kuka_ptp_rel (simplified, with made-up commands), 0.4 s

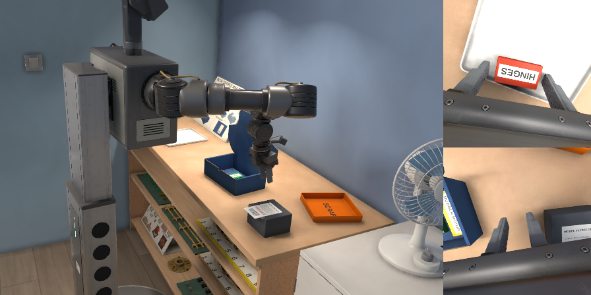R joints 94 35 -114 121 -67 -23 -7, 482 -237 931, 26 0 -97, 1 -100 0, 30. L joints 82 73 -123 88 -36 -8 -64, 450 597 820, 25 5 -97, 19 -98 0, 88. Torso joints 801. Base. Camera -500 -1391 1629, 52 77 -36, 84 -54 6

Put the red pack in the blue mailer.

R: PTP_REL {A1 -0.01, A2 -0.03, A3 0.00, A4 -0.05, A5 0.00, A6 0.02, A7 -0.02}
L: PTP_REL {A1 -0.09, A2 -0.10, A3 -0.01, A4 -0.14, A5 0.03, A6 0.08, A7 0.01}
L: GRIP(66.3)
